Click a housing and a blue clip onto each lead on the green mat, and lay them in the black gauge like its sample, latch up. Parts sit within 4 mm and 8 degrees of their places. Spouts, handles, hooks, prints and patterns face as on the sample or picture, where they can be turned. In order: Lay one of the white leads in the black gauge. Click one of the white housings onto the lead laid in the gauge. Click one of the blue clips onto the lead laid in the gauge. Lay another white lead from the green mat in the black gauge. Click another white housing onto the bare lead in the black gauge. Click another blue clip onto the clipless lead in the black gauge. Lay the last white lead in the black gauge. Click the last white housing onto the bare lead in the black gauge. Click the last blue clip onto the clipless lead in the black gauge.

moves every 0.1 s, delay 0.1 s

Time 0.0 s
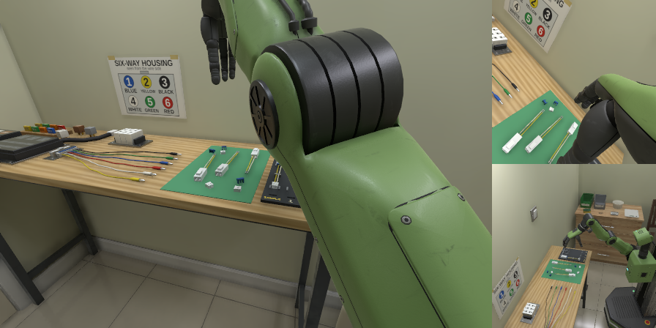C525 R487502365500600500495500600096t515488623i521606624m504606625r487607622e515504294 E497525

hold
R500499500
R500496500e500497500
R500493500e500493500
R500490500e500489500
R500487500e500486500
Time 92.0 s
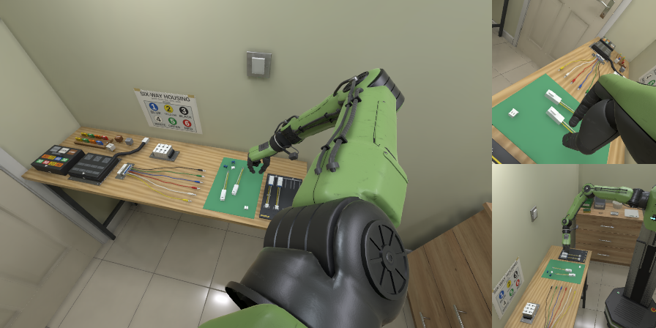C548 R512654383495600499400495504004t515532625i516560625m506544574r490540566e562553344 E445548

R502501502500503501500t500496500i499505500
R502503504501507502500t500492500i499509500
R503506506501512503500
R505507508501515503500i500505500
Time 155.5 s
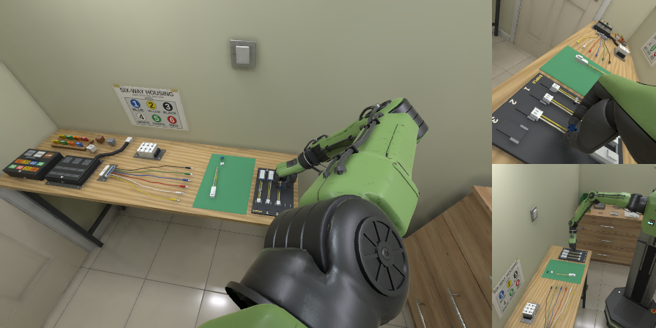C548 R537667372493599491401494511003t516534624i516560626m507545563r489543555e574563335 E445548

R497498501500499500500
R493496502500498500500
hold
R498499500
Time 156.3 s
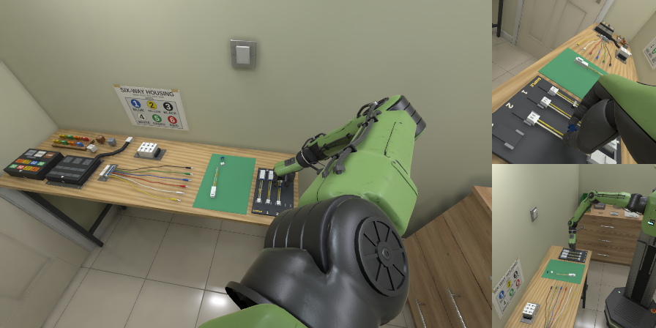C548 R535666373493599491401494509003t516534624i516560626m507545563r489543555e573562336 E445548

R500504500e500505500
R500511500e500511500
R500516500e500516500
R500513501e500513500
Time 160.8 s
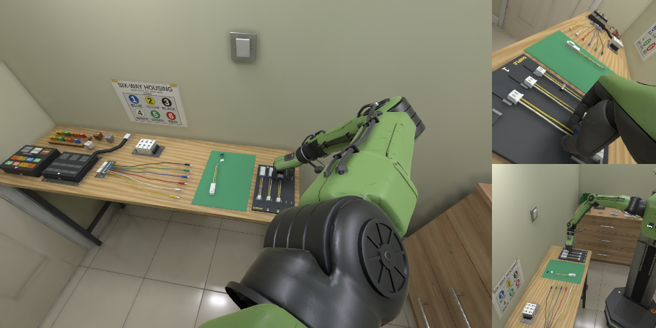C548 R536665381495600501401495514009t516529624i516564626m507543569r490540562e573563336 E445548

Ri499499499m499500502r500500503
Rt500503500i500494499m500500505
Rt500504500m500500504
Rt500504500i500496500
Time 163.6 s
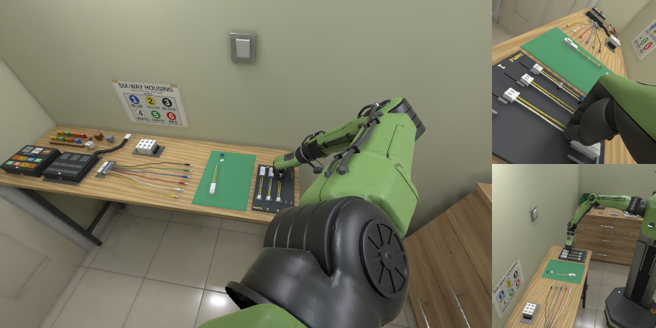C547 R536665384496600504401496516000t517542625i518551625m506544567r490541559e573564337 E445548

Rt501525489i504476488
hold
R501501502499499500500t500517492i503484492m500500502r500500501
R501500499497498501500t498503497i500499498m500499505r500499504
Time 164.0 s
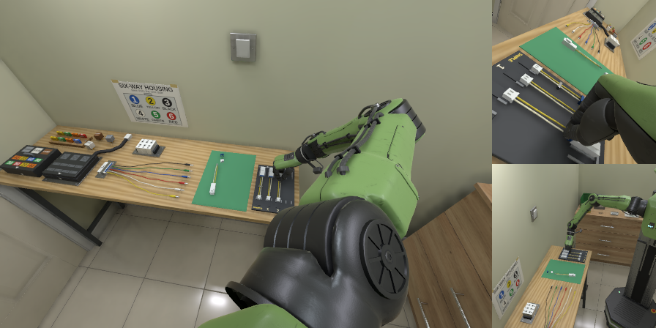C547 R536665384496600504401495516000t517542625i517551625m506544566r490541559e573564337 E445548

R500500498497498501500t498492500i499509500m500500506r500499506
R500499497497498501500t499491500i499509500m500500506r500499505
R500497496t499492501m500500502
R500497496498499501500t499495501m500500502
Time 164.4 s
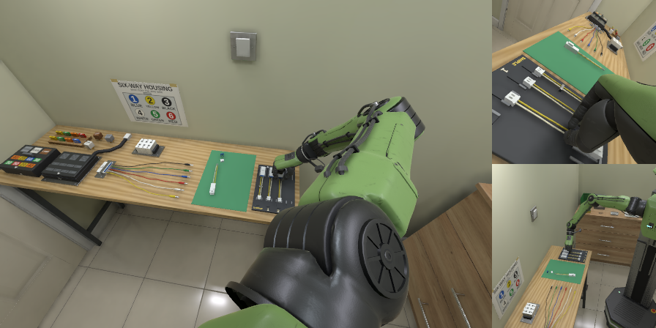C548 R536665381495600500401495514002t515534624i516559625m506544574r490540565e573563336 E445548

hold
hold
Rt501501500
R499500500
R499499500t500501500
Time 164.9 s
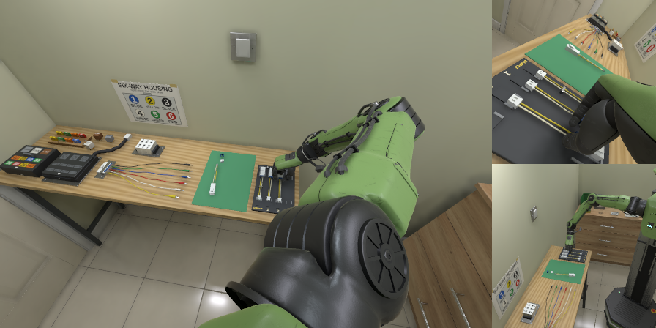C548 R536665381494600498401494514004t515533625i516560625m506544575r490540566e573563336 E445548

R499495500e499495501
R500487500e499487501
R500479500e499480501
R500475499e499476501
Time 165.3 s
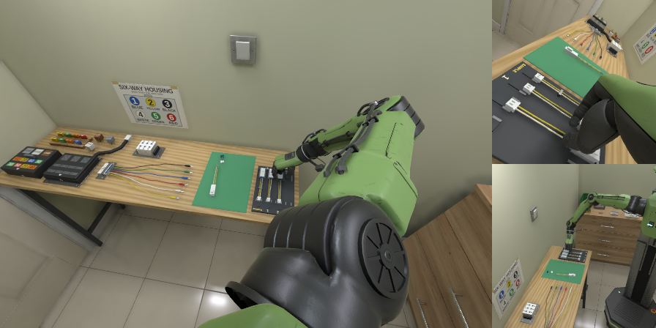C548 R535664381494600498401494513004t515533625i516560625m506544575r490540566e572563336 E445548

R500476499e500477500
R500482499e500481500
hold
hold
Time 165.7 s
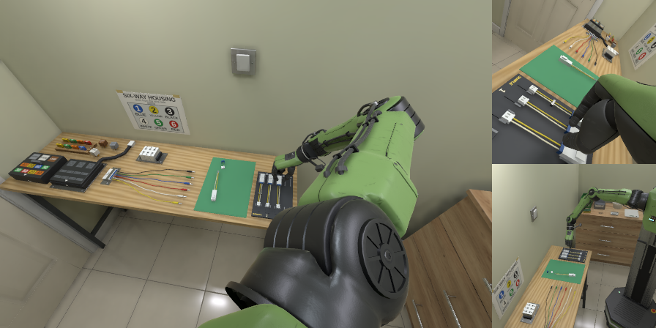C548 R535664381494600498401494514004t515533625i516560625m506544575r490540566e573563337 E445548

hold
hold
R500499500
hold
B500500508
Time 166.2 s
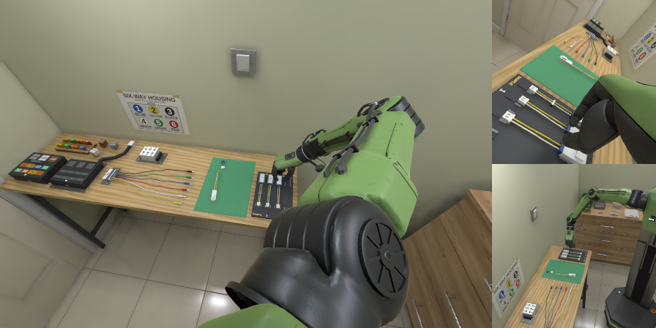C548 R536664381494600498401494513004t515533625i516560625m506544575r490540566e573563337 E445548

B500500523
R498499500 B500500541
B500500555
B500500564
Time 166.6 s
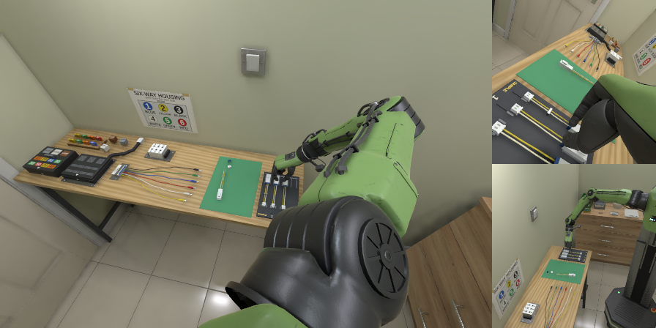C548 R535664381494600498401494513004t515533625i516560625m506544575r490540566e570563338 E445548

B500500569
R499500499 B500500568
B500500562
B500500550
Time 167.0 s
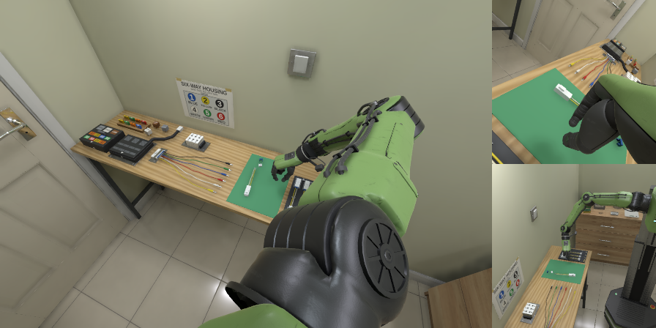C548 R535664381494600498401494514004t515533625i516560625m506544575r490540566e570563338 E445548

R501499500 B500500536
B500500519
R502500499
R502500499
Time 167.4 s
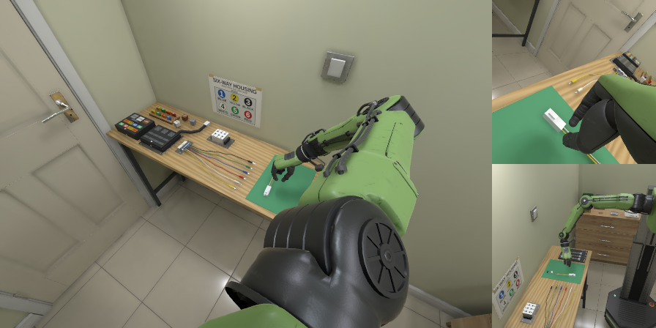C548 R535664381494600498401494513004t515533625i516560625m506544575r490540566e573563337 E445548

hold
hold
hold
R496502500500503499500t500495499i499505500
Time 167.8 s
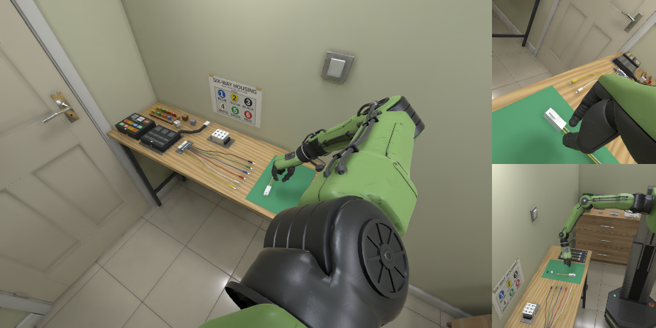C548 R535664381494600498401494513004t515533625i516560625m506544575r490540566e573563337 E445548

R491504501500506499500t500491499i499509500
R486505501500509498500t500492500
R483506501500511497500
R483505501501512497500
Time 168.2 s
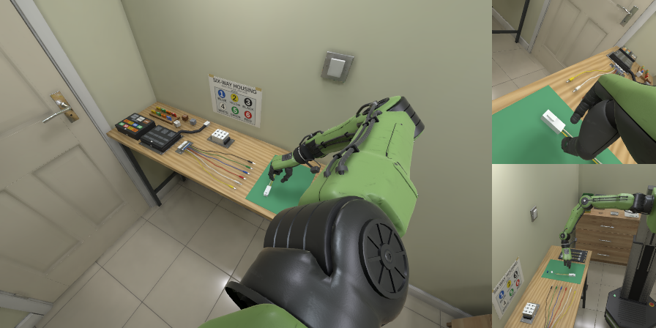C548 R531666381496600498403497523016t515525624i515568625m506544575r490540566e572562337 E445548

R484504501501512497500
R488503500501510498500
R491502500500507499500
R495501500
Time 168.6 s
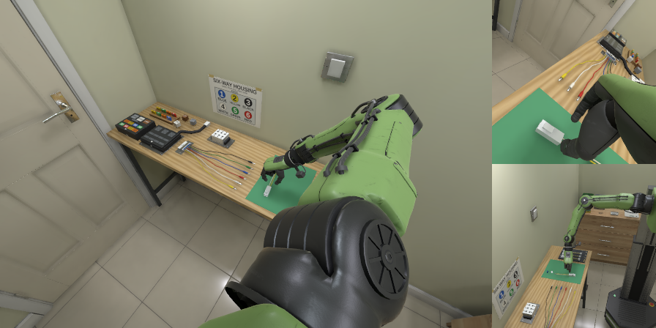C548 R526668381500600500408500538017t515524624i515569625m506544575r490540566e572562337 E445548

hold
hold
hold
R500501500
R500505500e500506500
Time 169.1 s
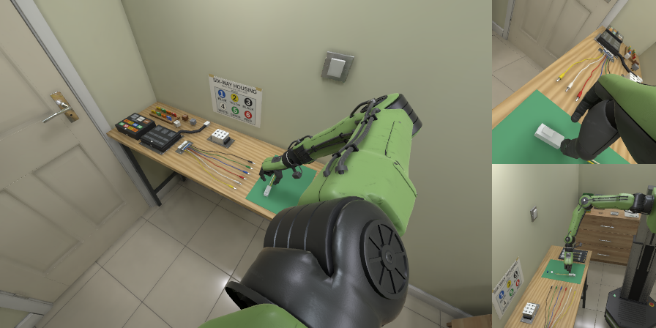C548 R525668381500600500408500540017t515524624i515569625m506544575r490540566e571562338 E445548

R500513500e500513500
R500520500e501520499
R500524500e501523499
R499521500e500521500
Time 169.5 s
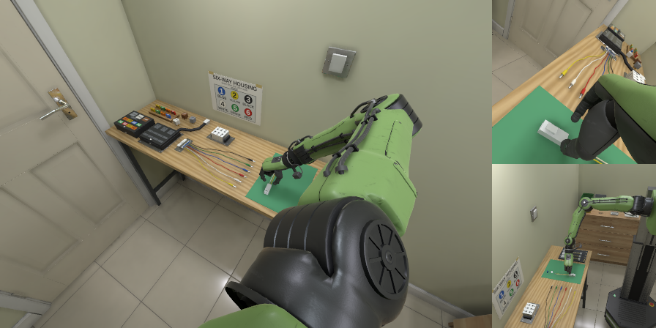C548 R525668381500600500408500540017t515524624i515569625m506544575r490540566e572563337 E445548

R499514500e500514500
hold
hold
hold
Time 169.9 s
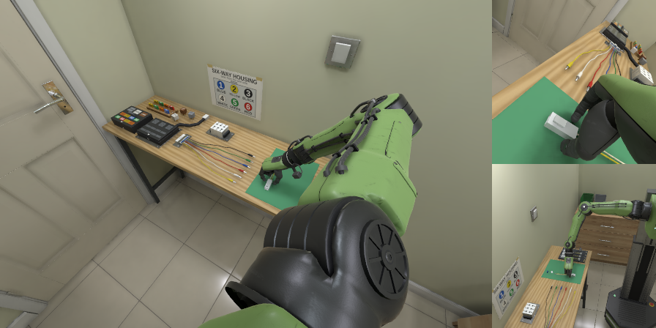C548 R525668381500600500408500540017t515524624i515569625m506544575r490540566e571562337 E445548

hold
hold
Rt500507500i500495500
R500500500t500512500i501489501
Rt500504499i500495500
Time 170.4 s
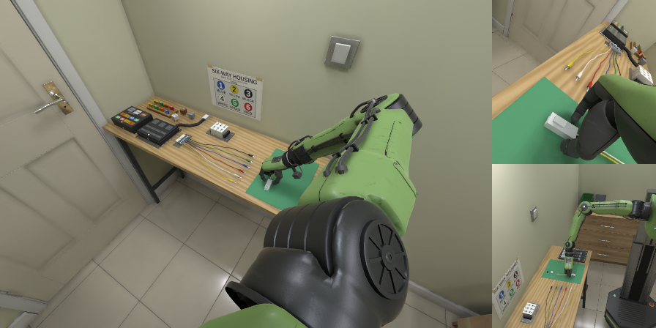C548 R525668381500600500408500540012t515528625i515566625m506544574r490540566e572562337 E445548

Rt501507498i501494498m500500499r500500499
Rt501510497i501491497m500500497r500500497
Rt501513497i501490497
Rm500500497r500500497
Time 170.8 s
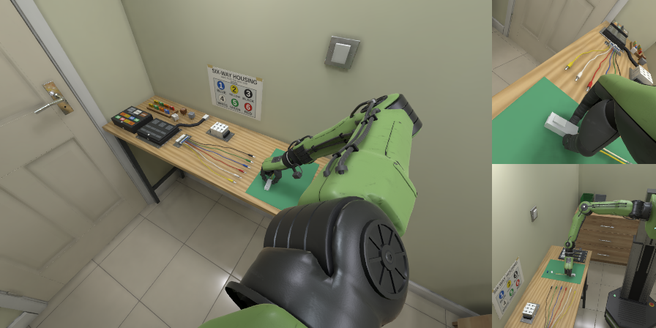C548 R525668381500600500408500540005t515533624i515562625m506544573r490540564e572562337 E445548

Rt501511497i502490497m500500497r500500497
Rm500500497
Rm500500497r500500497
hold
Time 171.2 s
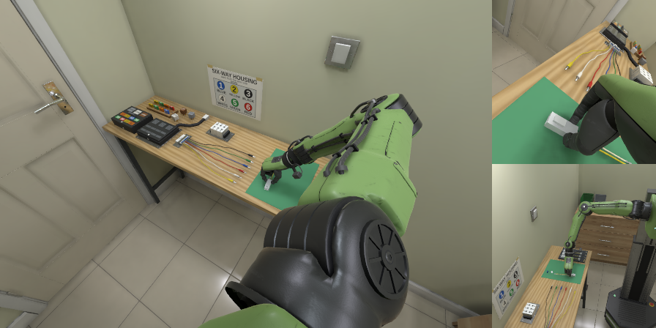C548 R525668381500600500408500540005t515533624i516562625m506544569r490540560e572562337 E445548

R500499500m500500497r500501497
R500494500e500494500
R500486500m500500497e500486500
R500478499m500500497r500501499e499479501
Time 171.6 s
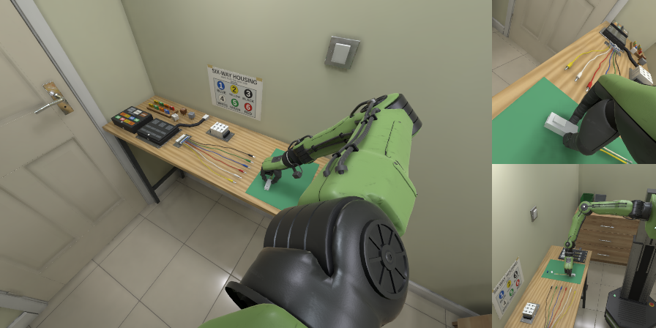C548 R525668381500600499408500540005t515533624i516562625m507544566r490541557e571561337 E445548

R500473499e498475502
R500471499e498475502
R500473499m500501499r500501499e499476501
R501475498e500477500
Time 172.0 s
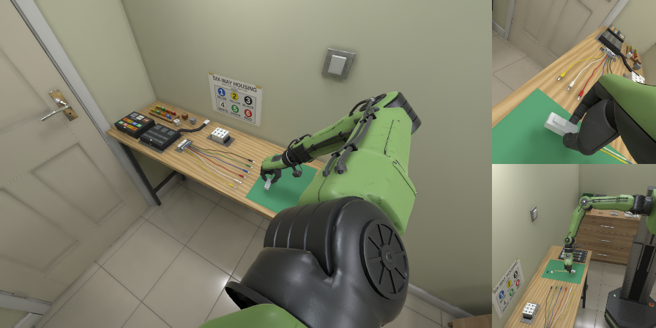C548 R525667382500600498408500539005t515533624i516562625m507544563r490542556e571560338 E445548

R501478498e501479499
R501484498e503484497
hold
hold
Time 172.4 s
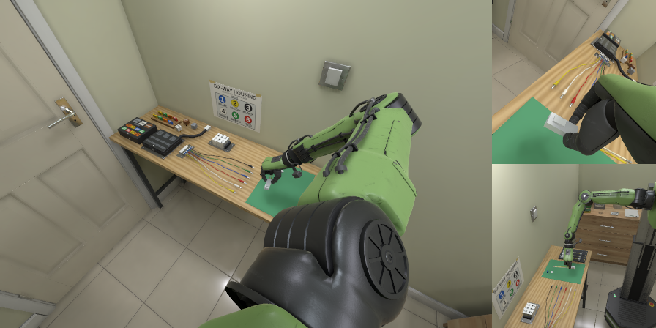C548 R525668381500600500408500540005t515533624i516562625m507545563r490543556e572562338 E445548

hold
hold
hold
B500500499
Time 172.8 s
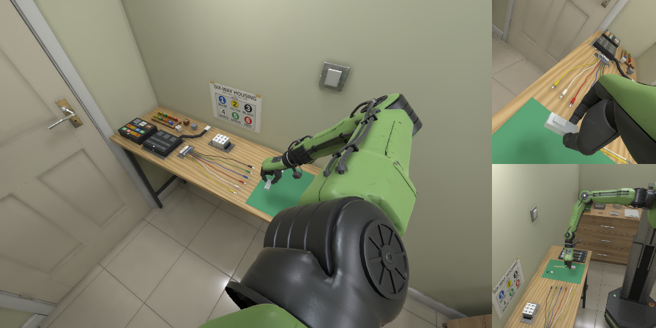C548 R525668381500600500408500540005t515533624i516562625m507545563r490543556e572562337 E445548

B500500491
B500500478
R501500500 B500500463
B500500451
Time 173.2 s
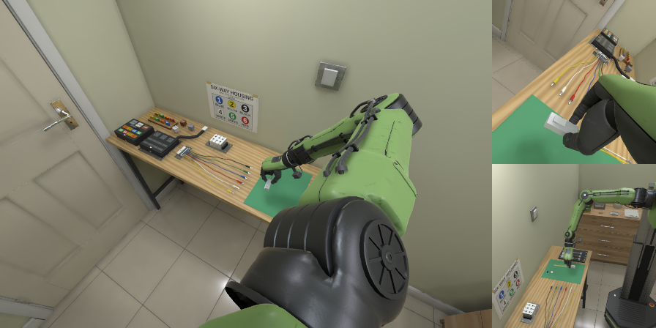C548 R525668381500600500408500540005t515533624i516562625m507545563r490543556e574562336 E445548

R502500499 B500500440
B500500432
B500500427
B500500425
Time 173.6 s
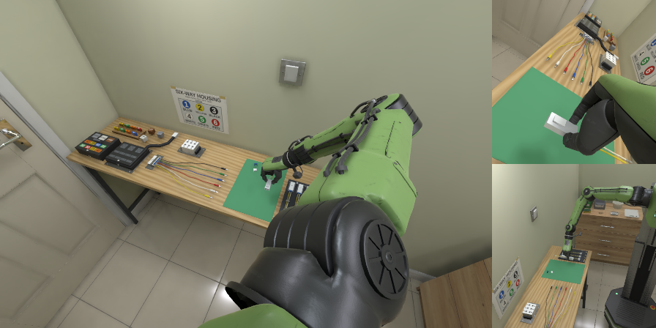C548 R525668381500600499408500540005t515533624i516562625m507545563r490543556e575562336 E445548

B500500424
R500499500 B500500427
B500500433
B500500441
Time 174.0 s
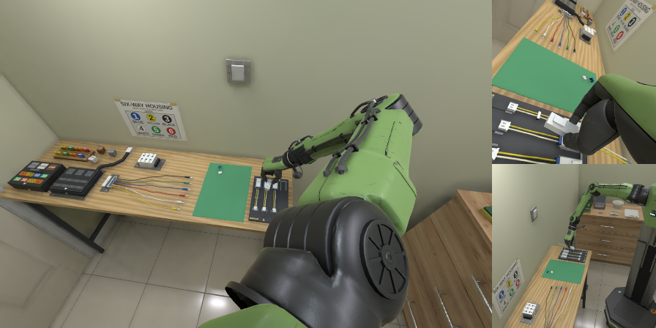C548 R525668381500600499408500540005t515533624i516562625m507545563r490543556e574562336 E445548

B500500451
B500500463
Rt502511497 B500500476
R498500500
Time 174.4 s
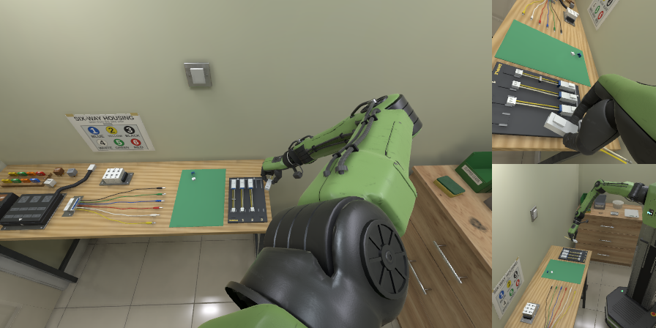C548 R525668382500600499408500540005t515533624i516562625m507545563r490543556e572562337 E445548

R497499500
hold
hold
R501500499
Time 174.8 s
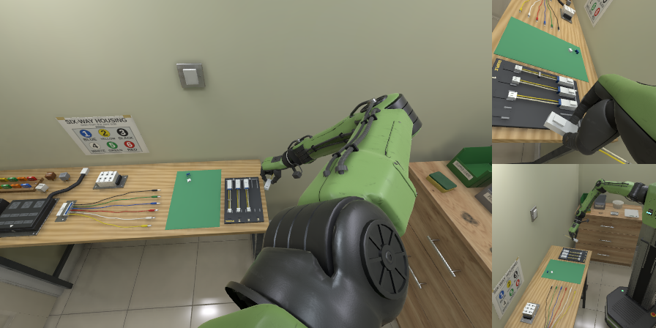C548 R525668382500600500408500540005t515533624i516562625m507545563r490543556e572562338 E445548

hold
hold
hold
R499502501501503500500
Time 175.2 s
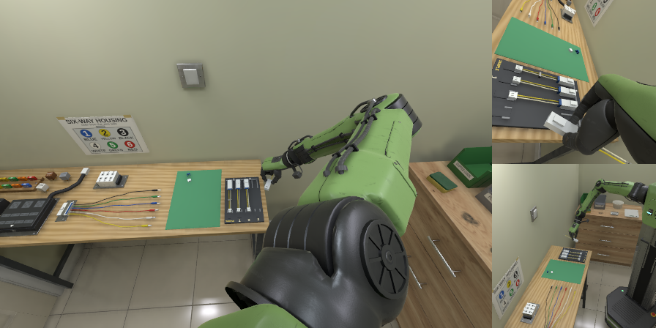C548 R525668381500600499408500540005t515533624i516562625m507545563r490543556e571562338 E445548

R500504501501507501500
R500506502502512502500
R499507502503515502500
R498508503503517502500
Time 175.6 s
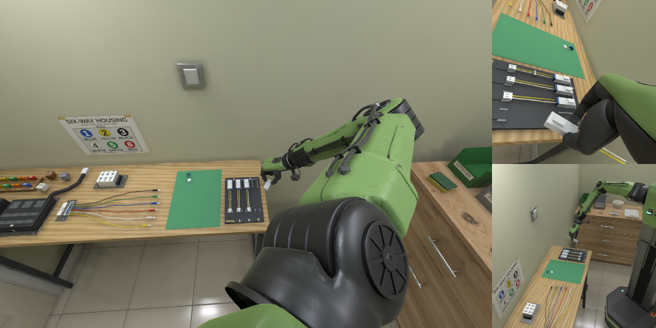C548 R525670382498600502414497551005t516533624i516562625m507545563r490543556e575566334 E445548

R498508504503517502500
R498508505503518502500
R498507505503519502500
R498506504503519502500
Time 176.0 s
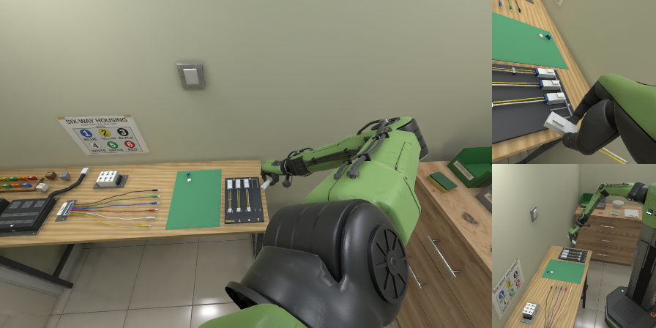C548 R524673384496600507431493572005t516533624i516562625m507545563r490543556e578574329 E445548

R498506504503518502500
R498505505503519502500
R498504505502519502500
R498503505502519502500
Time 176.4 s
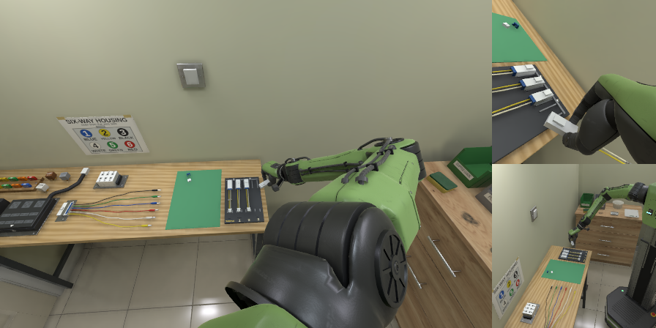C548 R523675386496599512453488588005t516533624i516562625m507545563r490543556e579582324 E445548

R498503505502518502500
R498503504502518502500
R498502504501519502500
R498502504501519502500
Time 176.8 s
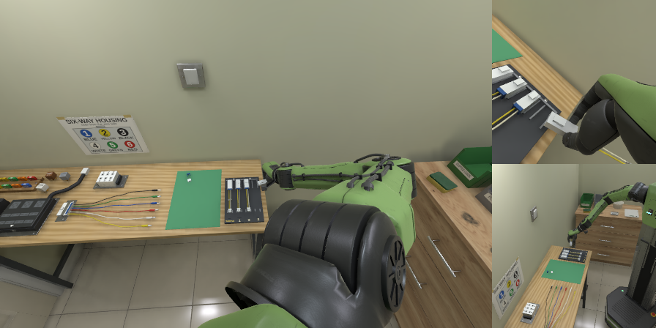C548 R523676388497599515476485596005t516533624i516562625m507545563r490543556e578589321 E445548

R499501504501519502500
R499501504501519502500
R499501504500519501500
R499501503500519501500
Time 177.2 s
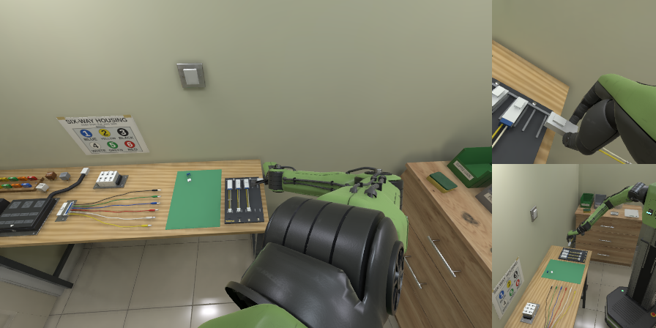C548 R522677390498599516508484598005t516533624i516562625m507545563r490543556e572600317 E445548

R499500502500518502500
R498500502500518502500
R498501502499519502500
R498501501499519502500
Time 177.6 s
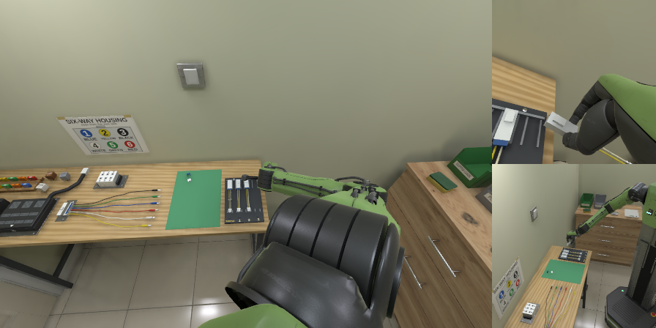C548 R522678391500599516535485593005t516533624i516562625m507545563r490543556e566607316 E445548

R497500501499519502500
R497500501499519501500
R497501501498518501500
R496501500498518502500
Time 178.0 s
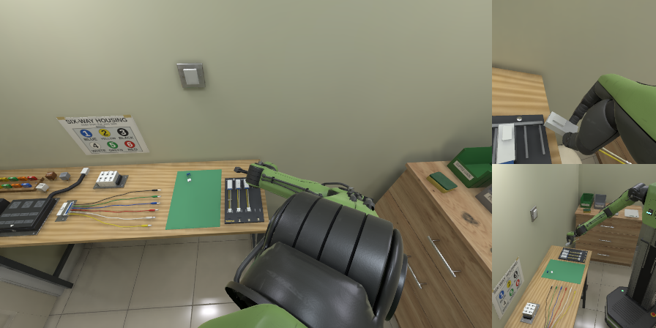C548 R521678391501599513560489580005t516533624i516562625m507545563r490543556e557612317 E445548

R496500500499519502500
R495500499498519502500
R495500500498519502500
R494501499498518502500
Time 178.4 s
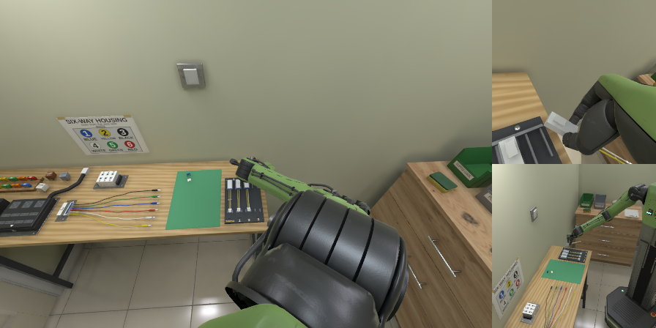C548 R519679391501599511577492563005t516533624i516562625m507545563r490543556e550615318 E445548

R494500499498518501500
R493501498498519501500
R492500499498519501500
R491500498498518501500
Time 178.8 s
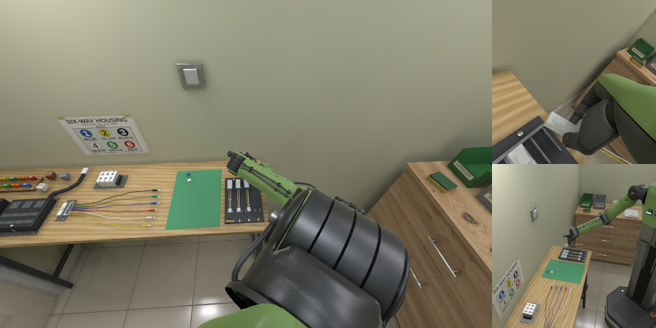C548 R516679391501600507593496536005t516533624i516562625m507545563r490543556e536617322 E445548

R491500498499518501500
R492500498499517500500
R493500498499515500500
R494500498499511500500
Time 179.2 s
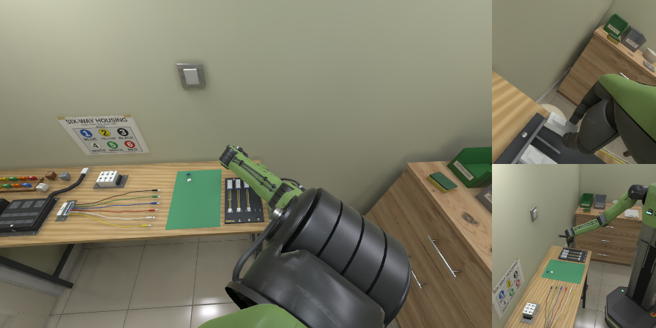C548 R512679390502600505599498511005t516533624i516562625m507545563r490543556e526616325 E445548

R496500498499508500500
hold
hold
R500500500500500500500
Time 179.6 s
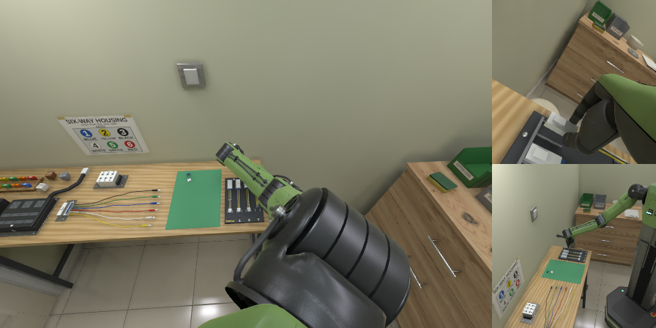C548 R511679389502600504600498502005t516533624i516562625m507545563r490543556e523615326 E445548

hold
hold
R500499499500499500500
R500498499500498500500
R500498500
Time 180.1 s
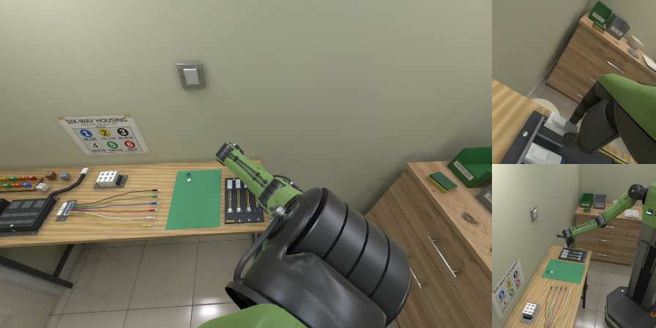C548 R511679389502600503600498503005t516533624i516562625m507545563r490543556e523615326 E445548

R500499500500499500500
hold
hold
R500502500
R500508500e500508500
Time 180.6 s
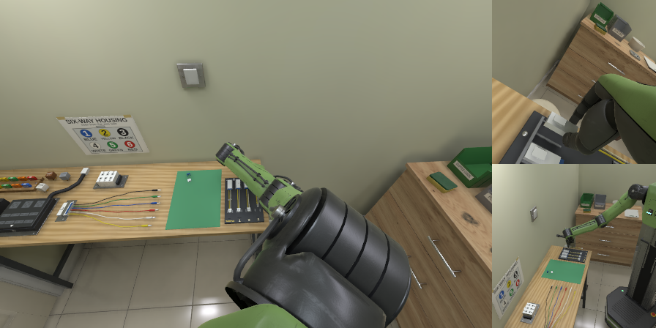C548 R511679389502600503600498504005t516533624i516562625m507545563r490543556e524615326 E445548

R499515500e500517500
R499518500e500520500
R499513500e500514500
R500506500e500506500
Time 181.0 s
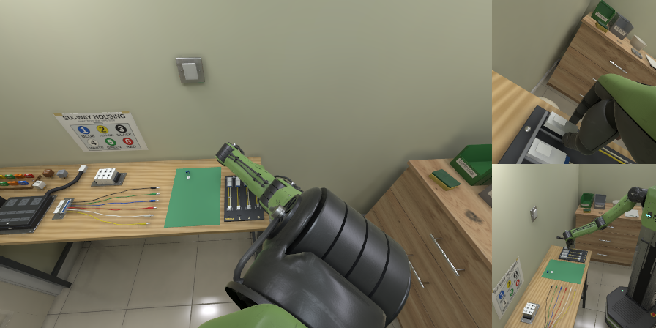C548 R511679389502600503600498504005t516533624i516562625m507545563r490543556e524616325 E445548

hold
hold
hold
hold
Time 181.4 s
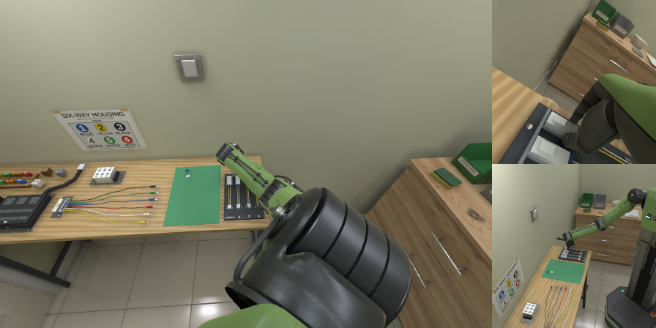C548 R511679389502600503600498504005t516533624i516562625m507545563r490543556e524615326 E445548

R499500501
hold
R499500501
R499500502500500500500
hold
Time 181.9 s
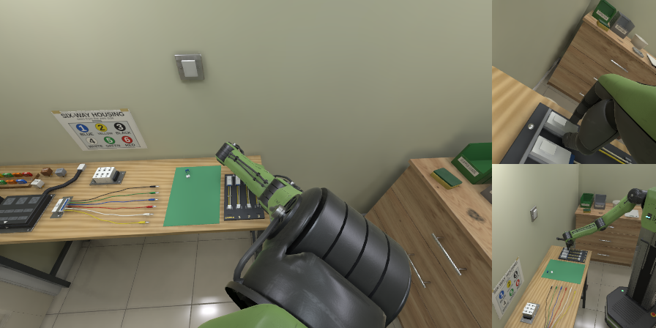C548 R511679390502600503600498504005t516533624i516562625m507545563r490543556e523615326 E445548

hold
hold
Rt501505499i501495499
Rt500499500i500499500
Rt500498500i500501500
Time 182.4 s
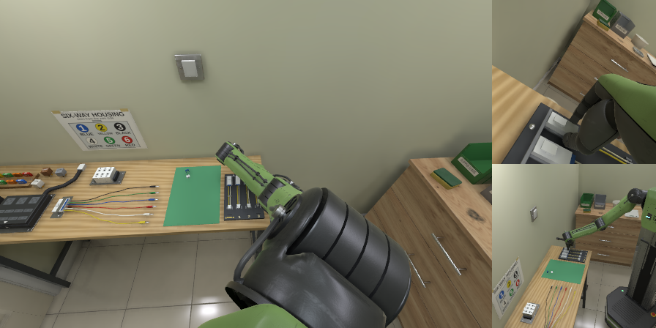C548 R511679390501600503600498504006t515533624i516563626m507545563r490543556e523615326 E445548

Rt500497500i500502500
Rt500497500i500504500
hold
Rt500497500i499501500m500499504r500499504
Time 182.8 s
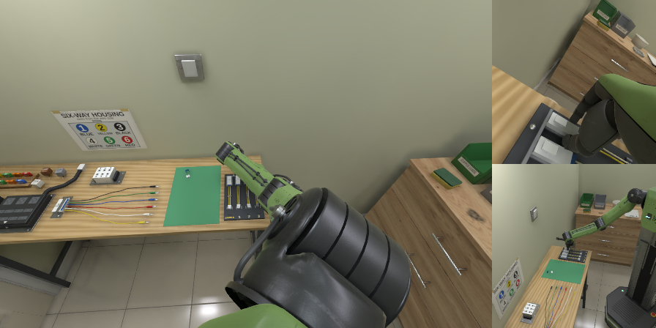C548 R511679390501600503600498504011t515530624i516566626m507545563r490543556e523615326 E445548

Rm500498507r500497506
Rm500498507r500498506
R500500500500500500500m500500505r500499504
Rm500500502
